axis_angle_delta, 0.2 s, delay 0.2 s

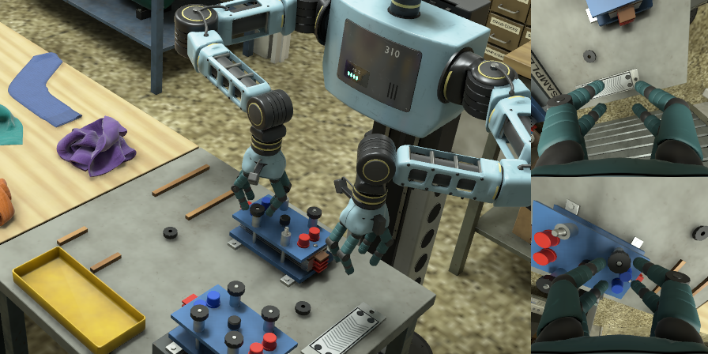R 416 -29 113, 0 0 -100, 47 -88 0, 35, tips 18 -25 131, 19 26 131, -19 24 131, -19 -25 131. L 434 229 144, 0 0 -100, -96 29 0, 39, tips 18 28 131, 19 -28 131, -19 -27 131, -19 27 131. Base. Camera 1442 819 1125, -63 -52 -58, -68 73 9

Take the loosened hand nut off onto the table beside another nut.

right position: 0.1 1.9 0.0; rotation: 0.00 0.00 -1.00 62.5; gripper: 3.4; thumb: 0.0 -0.1 0.0; index: 0.0 0.0 0.0; middle: 0.0 0.0 0.0; ring: 0.0 0.0 0.0
left position: 0.0 0.0 0.0; gripper: 3.9; thumb: 0.0 0.0 0.0; index: 0.0 0.0 0.0; middle: 0.0 0.1 0.0; ring: 0.0 0.0 0.0
base: 0.0 0.0 0.0
